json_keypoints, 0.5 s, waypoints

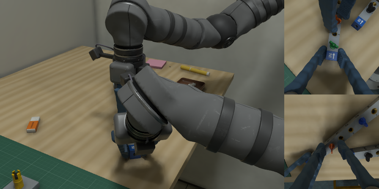R 627 -56 845, 0 0 -100, -51 -86 0, 29. L 624 24 820, 2 -58 -81, -100 -4 0, 24. Camera 686 507 1207, -14 -88 -46, -99 15 1
{"right": {"points": [627.0, -56.2, 965.1, 639.7, -34.9, 845.2, 614.9, -77.1, 845.1]}, "left": {"points": [621.4, 94.2, 917.4, 602.0, 23.4, 819.9, 646.1, 25.1, 819.9]}}

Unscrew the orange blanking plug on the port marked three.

{"right": {"points": [627.0, -56.3, 965.1, 648.6, -44.0, 845.2, 606.2, -68.7, 845.1]}, "left": {"points": [621.4, 94.4, 917.4, 614.0, 23.8, 820.2, 634.0, 24.5, 820.2]}}
